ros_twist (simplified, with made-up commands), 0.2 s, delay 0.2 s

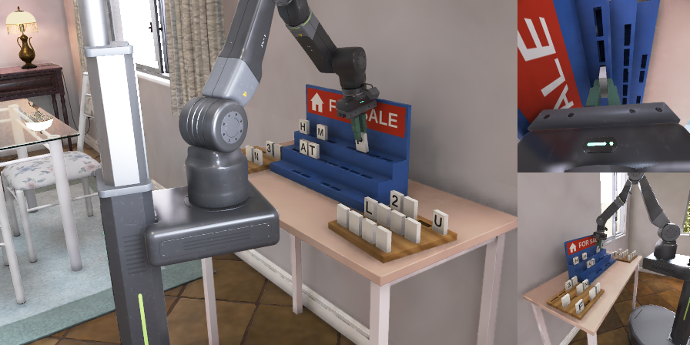R 545 207 954, 18 5 -98, -95 -25 -18, 11. Base. Camera -203 -1191 1391, 28 90 -33, 95 -31 -5

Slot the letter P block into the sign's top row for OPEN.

twist: {linear: {x: 0.001, y: 0.000, z: -0.017}, angular: {x: 0.00, y: 0.03, z: 0.00}}
gripper: {position: 0.000}
cmd_vel: {linear: {x: 0.000, y: 0.000}, angular: {z: 0.00}}
